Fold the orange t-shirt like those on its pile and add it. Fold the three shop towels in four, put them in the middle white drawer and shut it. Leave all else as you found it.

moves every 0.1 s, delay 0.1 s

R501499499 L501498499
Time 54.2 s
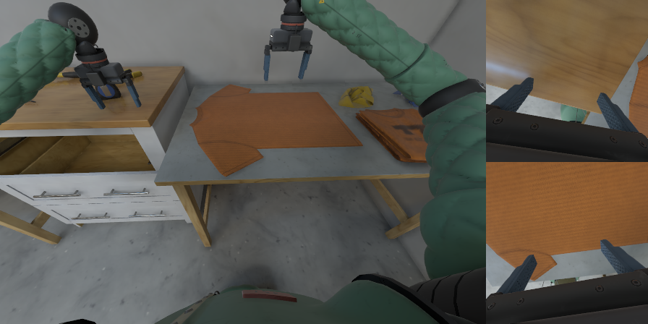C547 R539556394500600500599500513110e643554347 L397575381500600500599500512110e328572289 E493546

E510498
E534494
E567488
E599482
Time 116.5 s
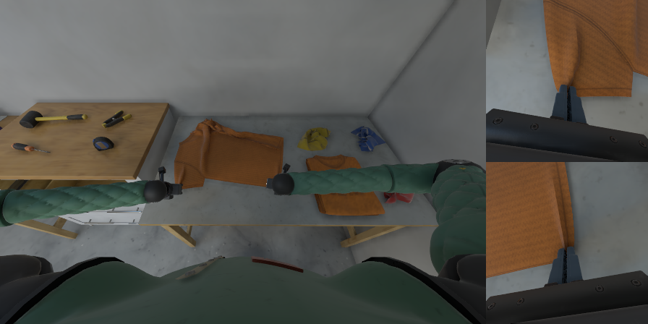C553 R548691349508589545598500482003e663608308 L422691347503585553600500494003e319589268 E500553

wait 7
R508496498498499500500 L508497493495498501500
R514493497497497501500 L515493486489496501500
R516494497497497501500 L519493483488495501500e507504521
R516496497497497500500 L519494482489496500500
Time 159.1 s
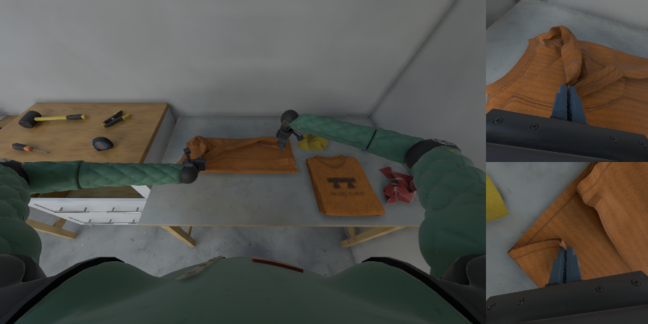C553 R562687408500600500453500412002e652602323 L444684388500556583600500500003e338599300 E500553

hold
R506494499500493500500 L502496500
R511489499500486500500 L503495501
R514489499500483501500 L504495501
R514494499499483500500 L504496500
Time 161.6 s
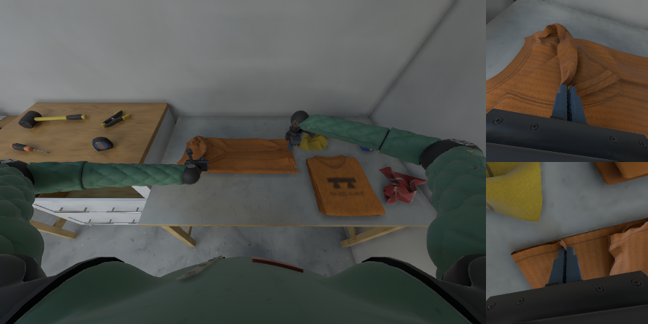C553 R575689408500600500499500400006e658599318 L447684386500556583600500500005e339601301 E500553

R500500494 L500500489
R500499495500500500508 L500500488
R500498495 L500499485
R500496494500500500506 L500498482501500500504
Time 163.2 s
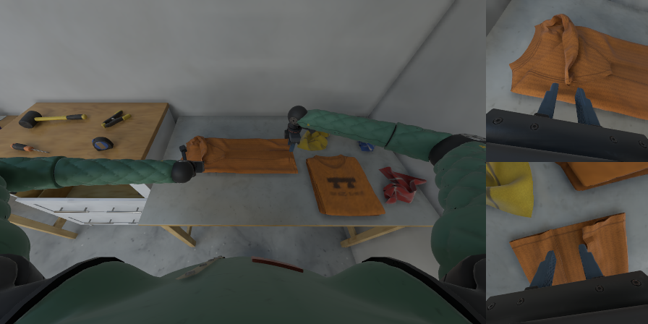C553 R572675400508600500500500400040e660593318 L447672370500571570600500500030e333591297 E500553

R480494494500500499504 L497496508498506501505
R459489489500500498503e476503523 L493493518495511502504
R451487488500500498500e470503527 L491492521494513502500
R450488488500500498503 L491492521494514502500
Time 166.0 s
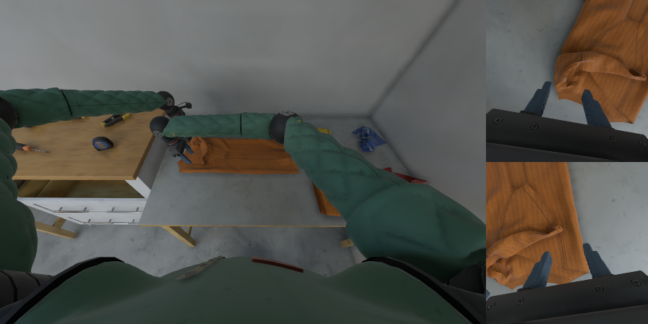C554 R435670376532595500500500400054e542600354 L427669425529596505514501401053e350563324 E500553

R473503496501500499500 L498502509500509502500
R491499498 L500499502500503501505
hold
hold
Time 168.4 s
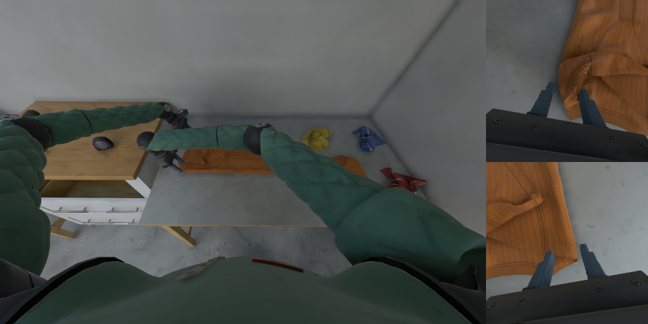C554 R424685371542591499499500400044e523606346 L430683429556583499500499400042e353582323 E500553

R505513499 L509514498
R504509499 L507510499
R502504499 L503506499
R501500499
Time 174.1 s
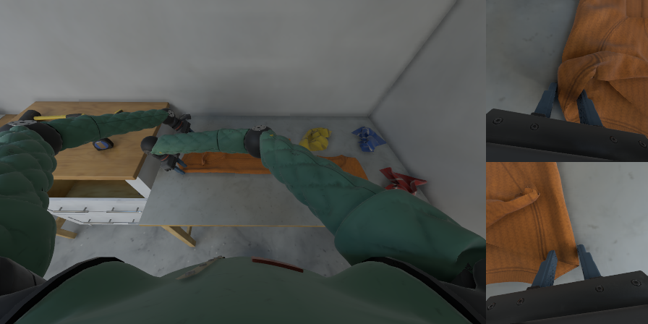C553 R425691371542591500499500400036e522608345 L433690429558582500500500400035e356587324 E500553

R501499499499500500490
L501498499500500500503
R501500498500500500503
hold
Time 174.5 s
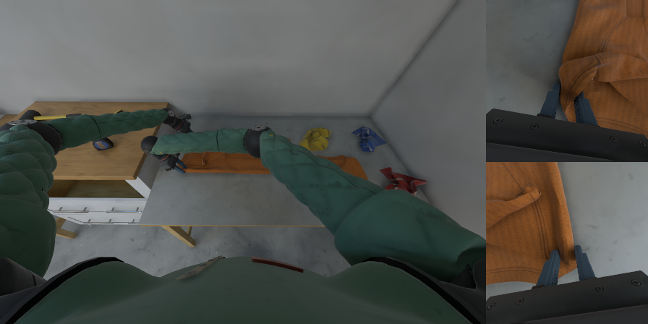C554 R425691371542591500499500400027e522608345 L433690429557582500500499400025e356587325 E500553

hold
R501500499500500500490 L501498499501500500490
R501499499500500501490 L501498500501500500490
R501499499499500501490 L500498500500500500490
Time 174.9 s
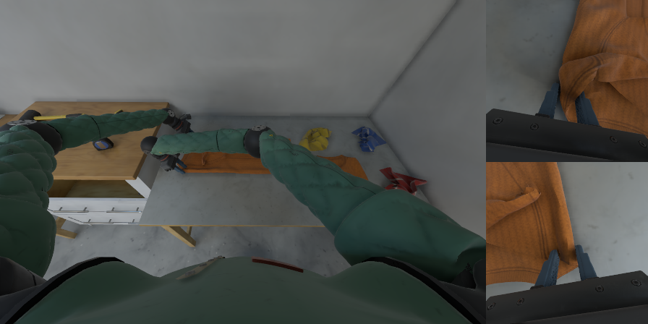C553 R425691371543590500499501400029e522608345 L433690429557582500500500400028e356587325 E500553

hold
L501498499500500500503
hold
R502500499500499500494 L501498499500500500490
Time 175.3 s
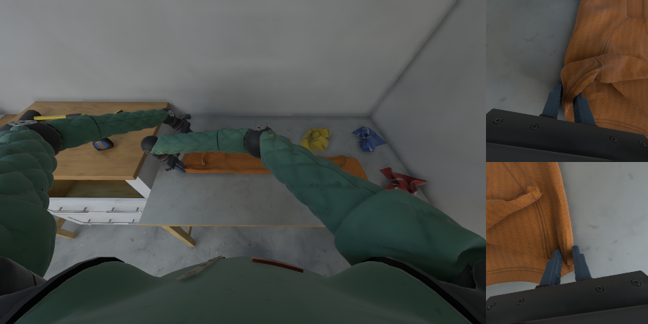C554 R425691371542591499499500400020e522608345 L433690429558582500500500400021e356587325 E500553

L501498499500500500490
R501499499500500500500
hold
hold
R501500498500500500494 L501498499500500501497
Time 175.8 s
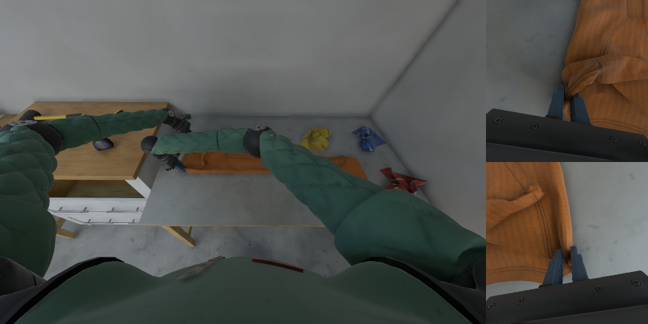C553 R425691372542591500500500400014e522608345 L433690429558582500500500400011e356587325 E500553

R501499499 L501497499500500501504
L501497500500500500514
L501498499500500500503
hold
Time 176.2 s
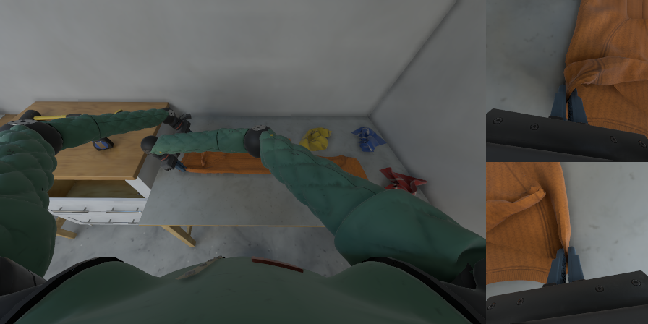C553 R425691372542591500500500400006e522608345 L433690430557582500500500400007e356587325 E500553

L501498499
R502499499500500500495 L501498499500500500487
hold
hold
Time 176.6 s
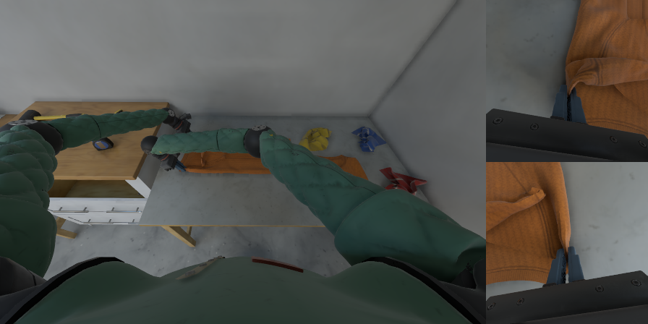C554 R425691372543590500500500400005e522608345 L433690429557582500500499400003e356587325 E500553

hold
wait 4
R500496498500500502500 L494496501501500503500
R499491497500500503500 L487493503501500505500
R499488497500500504500 L485489503500500506500
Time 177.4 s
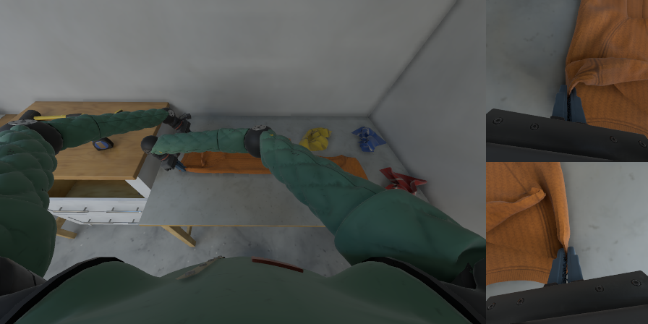C554 R425690372542591500500500400004e523608345 L432690430556583500500500400003e356586325 E500553

R498486497500500504500 L487488503500500506500e506492508
R498485496500500505500 L489486503500500507500
R499485497500500507500 L491485502500500509500
R499483497500500508500 L492483502500500510500
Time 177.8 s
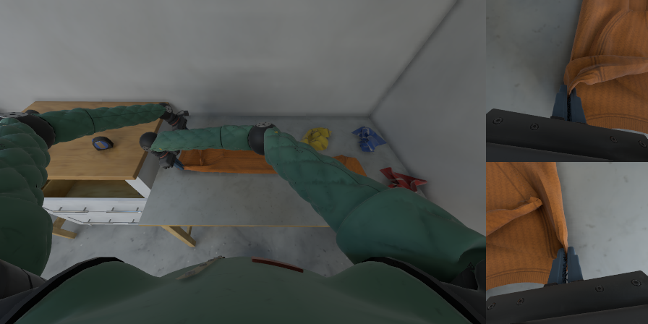C554 R424685371536593500500500400004e527606347 L426685431549587500500500400003e355580325 E500553

R499483497499501508500 L494482502500500510500
R499488498499501505500 L497487501
R501496499500500502500
hold
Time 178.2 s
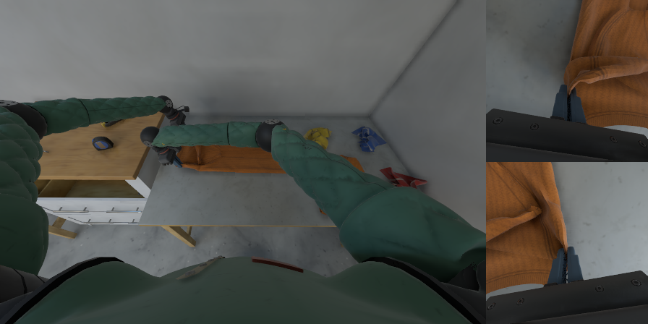C554 R424679371526597500499500400004e533606350 L423680432538593499500499400003e354573327 E500553

R500498498
hold
R501498498
hold
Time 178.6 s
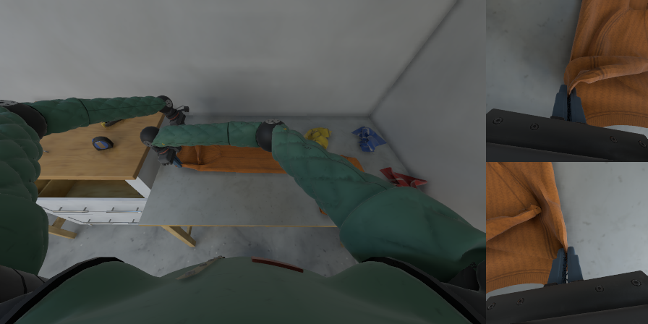C554 R424679370526597500500500400004e533605350 L423680432538593499500499400003e355573327 E500553

R502496498 L502495499501500502500
R508485498500500503500 L508484499501500507500e511489512
R514474498500500506500 L516472499501500512500e516477518
R520470498499500508500 L522468500500500515500e522475522
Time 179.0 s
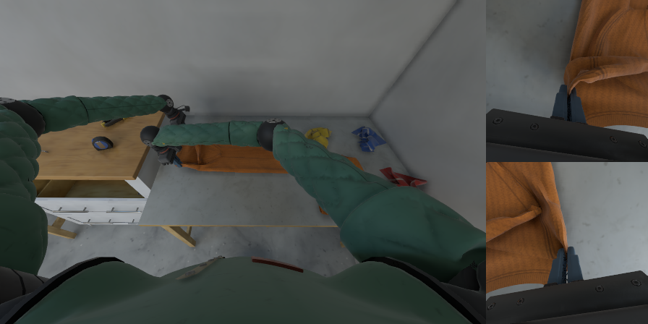C554 R425677370524597501500501400004e536605351 L424678432534594500500500400003e356570328 E500553

R523471498499500508500 L525469499500500516500e526476524
R524474498499501508500 L526473499500500514500e528480524
R525477498499501509500e536505502 L526476500500500512500
R527479498500500509500 L528478500500500511500
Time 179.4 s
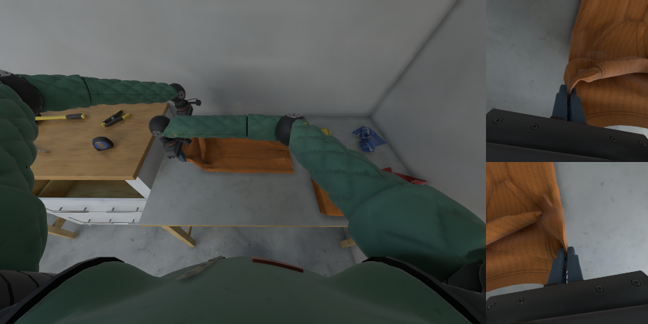C554 R433665370512599500500500400004e552603355 L433666432513599500500500400003e361557335 E500553

R530481498500500509500 L531479499500500510500
R532482498499500509500 L533481499500501509500
R533484498499500509500 L534482499500501509500e537492523
R533486498500500509500 L534485499500500509500e539491522
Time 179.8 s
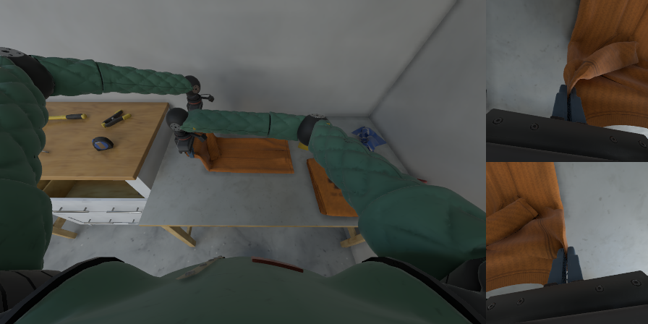C554 R446657370498600500499500400004e573604355 L445658432498600500500500400003e372549342 E500553

R534486499500500508500 L535485500501500509500
R534488499499500507500 L536487499500500508500
R534488499499500507500 L536486499500500508500
R534491497499500507500 L535490499500500508500e542499518
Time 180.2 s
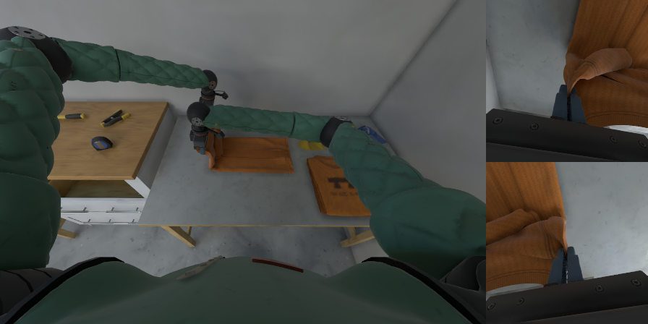C554 R459651370485599501499501400004e592605352 L459651432485599500500500400003e385543350 E500553

R535492498500500508500 L537492499500500507500e546501519
R535494498500500507500 L538493499501500507500e545504517
R535496498499500506500 L537495499501500507500e546507516
R535496498499500506500 L535496499500500506500e547507515
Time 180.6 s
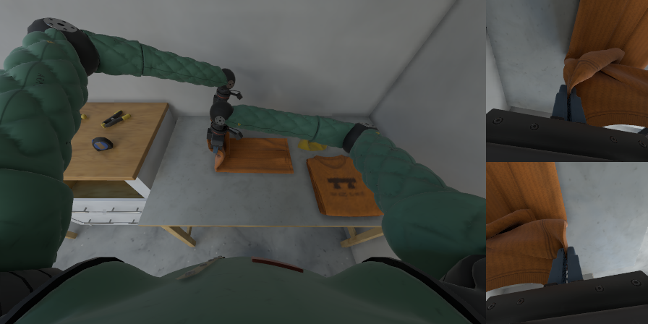C554 R474649370474597501499501400004e611607345 L474649431475597500500500400003e400541356 E500553

R536497498500500506500 L536496499500500506500e548506513
R535497498500500506500 L536497499500501507500
R533498498500500506500 L534497499500501506500
R520499498 L520498499501500503500
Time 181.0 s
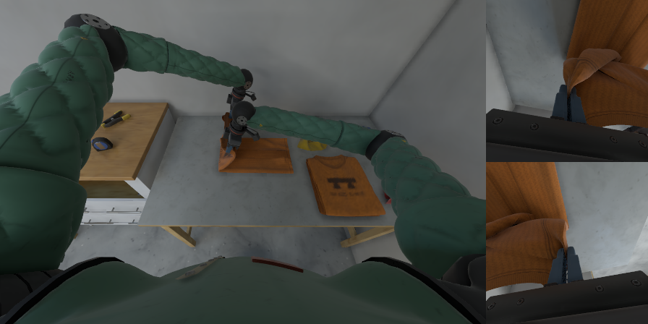C554 R489648370466594501499501400004e629608336 L489648431465594499500499400003e417540361 E500553

R505499499 L506498499501500501500
hold
L496499500
hold
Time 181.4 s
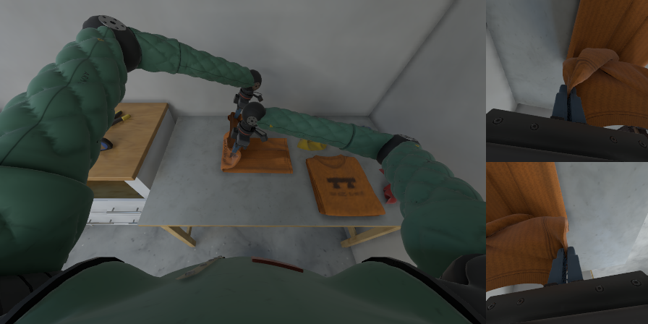C554 R494648370463593501499501400004e633608333 L494648431462593500500500400003e422541362 E500553

hold
hold
hold
R497499498499499500500 L496499499 B500499499
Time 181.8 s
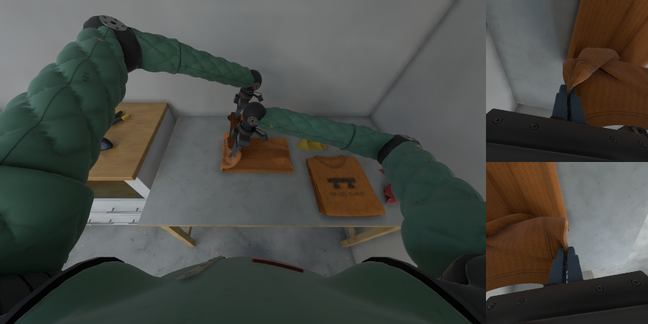C554 R494648370463593501499501400004e634608332 L494648431462593500500500400003e423541362 E500553

R493499498 L492499499 B500499498
R491499498500499500500 L489499499500499500500 B500499496
R487499498500499500500 L485498499500498500500 B500498493
R485499498500498500500 L482498498e495506500 B500496491
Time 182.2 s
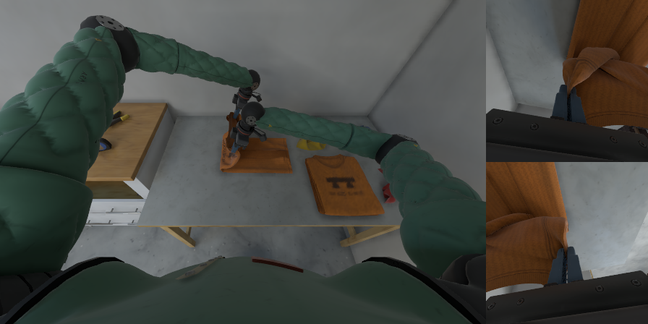C554 R493648370462593500500500400004e633608333 L492648431462593499501500400003e421541362 E500553

R483499497500498500500 L478498498500498499500e491504499 B500495490
R481498497500497500500 L475499498500497499500e488504498 B500495488
R477498496500497500500 L472498497501497500500 B500495486
R474498496500497500500 L467498497501497500500 B500494484
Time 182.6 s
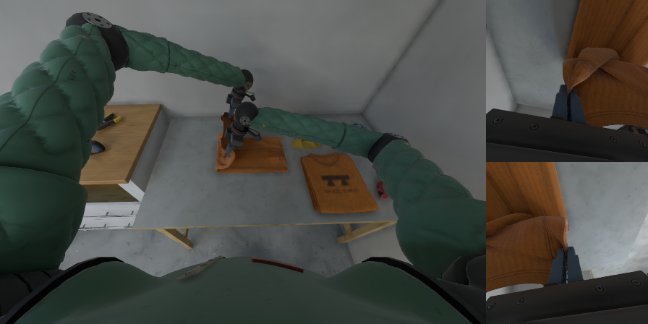C554 R486648369462593499503500400004e627609336 L484648431463593498504499400003e415539360 E500553

R472499495500496499500 L464499496500497500500 B500493482
R470499495500496499500 L462499495500496500500e479506495 B500493481
R469498494500496500500 L460498494500496500500e478504494 B499492480
R468498494500496500500 L459498493500496500500e477504493 B499492479
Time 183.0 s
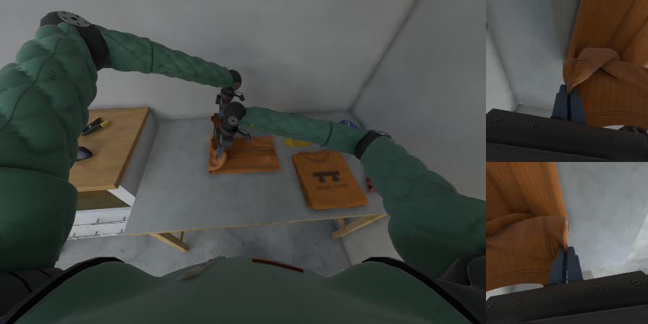C554 R475648368463593497509500400004e617610341 L469648430463593496509500400003e404538357 E500553

R467499492500495500500 L457498492500496500500e475503491 B500491478
R467499492500495500500 L457498492500496500500 B500491478
R466499492499495500500 L455499491500495500500 B500491477
R464498490500495500500 L455499489500495500500e473505488 B500491476
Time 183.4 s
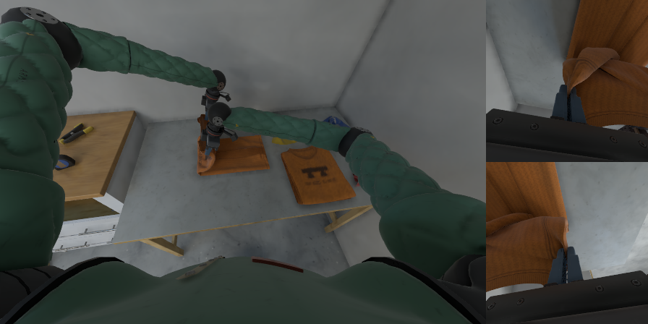C554 R461648366463593495515500401004e605611346 L452648427463593494515500401003e391536352 E500553

R464498489500496500500 L454498489500495500500e475503488 B500491476
R466498488500496500500 L456498487500495501500e476502487 B499491476
R466498488500495500500 L455498486500495501500e475504486 B499491476
R467498487500495500500 L457497486500496500500e475504485 B500491477
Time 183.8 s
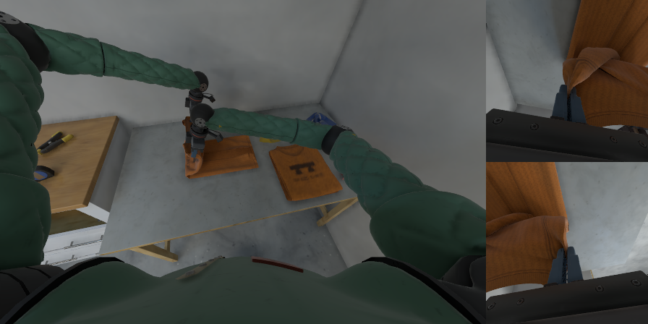C554 R447648362463593492522500402004e591611349 L432648422464593491523500403003e377535344 E500553

R467498488500495500500 L457498486500496500500 B500491476
R468498488500495500500 L459499486500495500500 B500491477
R469498487500496500500 L460498485500495500500 B500491478
R471498487500496500500 L462498485501496500500e480504485 B500492479
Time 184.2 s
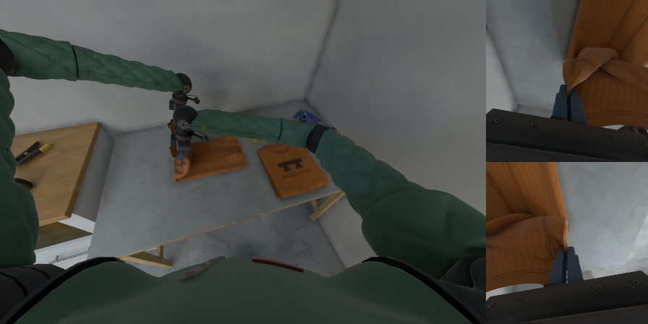C554 R433648358464593489529500404004e577611351 L415648417464593488529499404003e364534336 E500553

R473498487500496500500 L465498485501497501500e484502487 B499493481
R475498487500496500500 L467497485500497501500e485505488 B499493482
R477498487500496500500 L470498486500496500500e486508489 B500493483
R480498489500497500500 L474498488500497500500e488507490 B500494485
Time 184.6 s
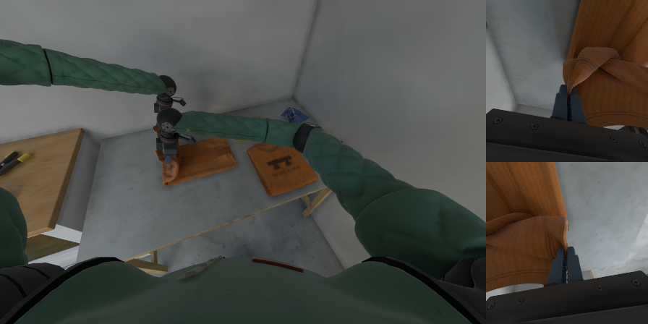C554 R421648353465593487535500406004e565611352 L399648411465593487535500406003e354534327 E500553

R482499490500497500500 L476499489500498500500e490505491 B500494486
R484498490 L480498490500498500500 B500495488
R487498491500498500500 L482497490500498500500 B500496490
R489498492 L486498491500498500500 B500497491
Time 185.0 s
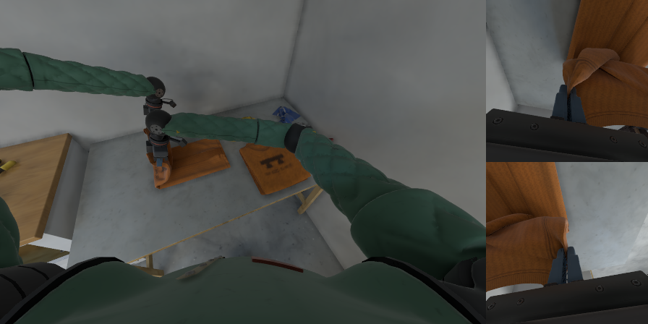C554 R413648350465593486538500408004e558611352 L389648406466593485539500408003e348534321 E500553

R492498493500499500500 L489498493 B500498494
R495499495500499500500 L493498496 B500499496
L497499497
L499499498
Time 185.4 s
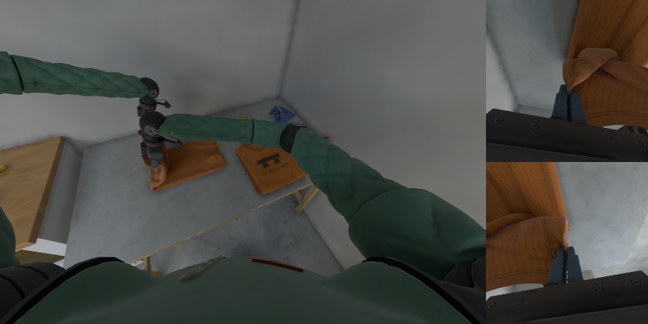C553 R410648348465593485540501408004e554611352 L384648404466593484541499409003e345534317 E500553

R500498498
hold
hold
R501498499
R501498499500500500500 L501498499
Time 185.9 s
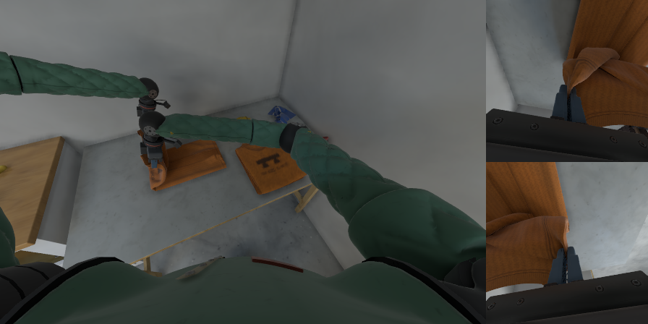C553 R409648348465593485540500408004e554610352 L384648404466593484541499409003e345534317 E500553

hold
hold
hold
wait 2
R514499503498500504500 L514499504498500504500e514514518
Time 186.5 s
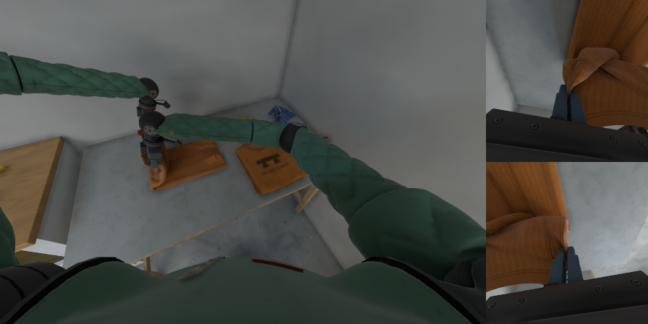C553 R409648348465593485540501408004e554610352 L384648404466593484540499409003e345534317 E500553

R528500509496500508500 L527499510497500508500e524525530
R536503513495499510500 L535501514496500511500e531529536
R532503512495499510500 L533502514496500511500e536518536
R530504511495500510500 L530504512496500510500
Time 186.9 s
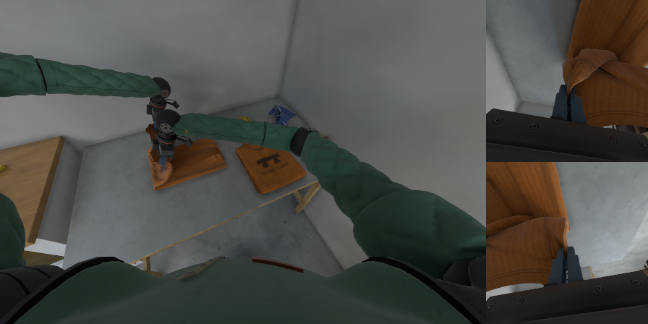C553 R419648352457588481541501409004e567616350 L393648408457588480541499409003e352541326 E500553

R529505510495500509500 L528504511497500510500
R528506510496499509500 L528505511497500510500
R528509510496499509500 L528508511496501509500
R529512512496500510500 L528511512496501509500e551518534
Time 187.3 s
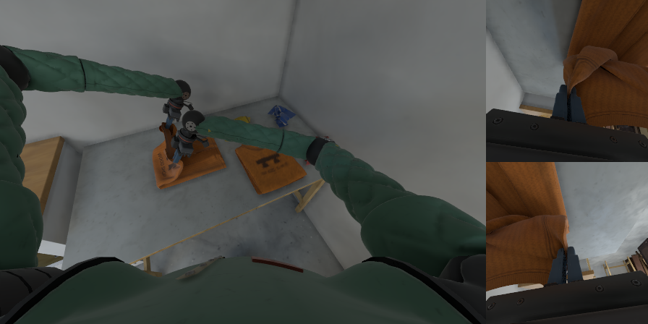C554 R430650357445580475541500409004e583623344 L405651413445580475541500409003e367543339 E500553

R528515511495500510500 L528514512496500510500e553521532
R528517511495500509500 L528515511496500510500e553525529
R527518510496500509500 L527517510496501510500e553527526
R524519509496500509500 L524518510497501509500
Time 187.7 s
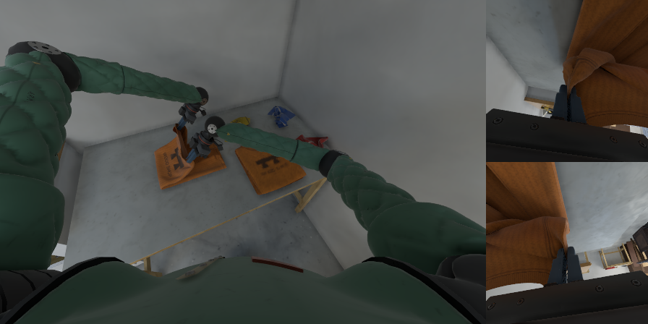C554 R442658362434569471541500409004e596632335 L416658418434569470541499409003e385551350 E500553

R523519509496500508500 L523518509497500508500
R522521508496500508500 L521520509497500508500
R522524507497500508500 L521523508497501508500
R521525507497499507500 L521524508497501507500
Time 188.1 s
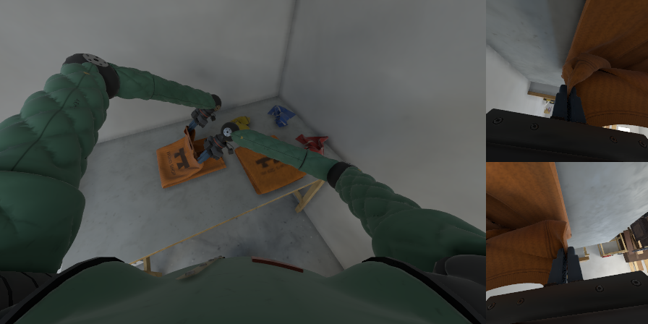C554 R451666367426559467541500409004e604640326 L426666423426559466542500409003e403560357 E500553

R518524507497499506500 L519522507498501507500e550537507
R511515503498500504500 L511514504e537527505
hold
L499498498500500500500
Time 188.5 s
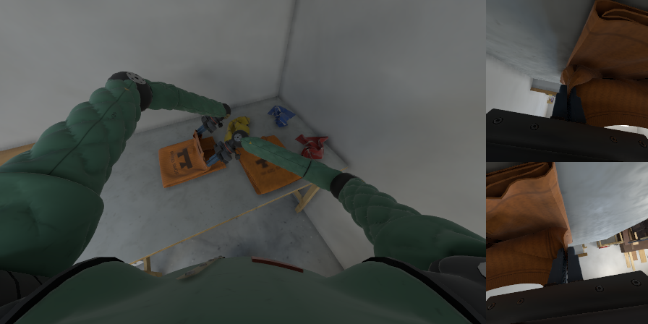C554 R458676369421550465541500409004e607647318 L433676426421550465541500409003e418571360 E500553

hold
R499499499
hold
hold
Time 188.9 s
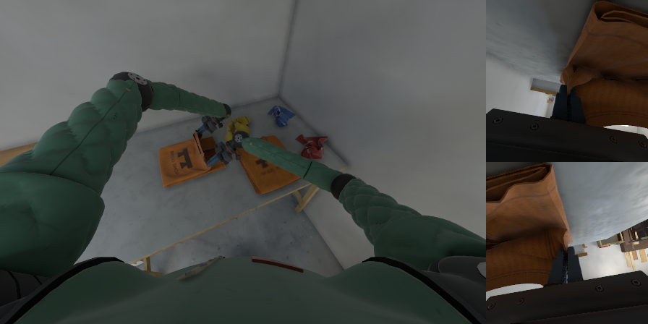C554 R459676370421550465541500409004e608647319 L433676426421550464541500409003e419572361 E500553

hold
hold
R505501500 L504501501
R510505502499500501500 L509505504
